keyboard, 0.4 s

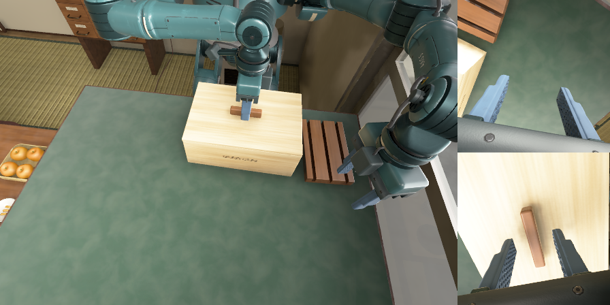R 53 456 410, 0 100 0, 14 0 99, 47. L 238 416 184, -10 100 -2, 14 -1 -99, 61. Base. Camera 1342, 2 85 52, 100 -2 0

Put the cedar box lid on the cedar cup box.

R> a11 r28 e1 z6
